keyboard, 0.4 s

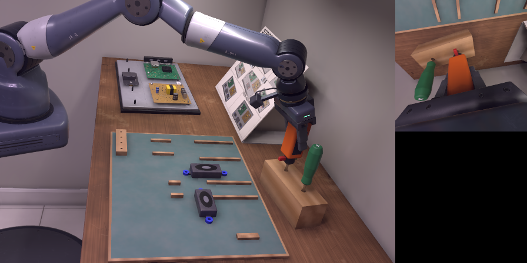R 314 473 874, 35 93 13, -33 -1 94, 42. Base. Camera 635, 7 48 87, 99 -14 0

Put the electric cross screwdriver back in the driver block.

> s1 z19
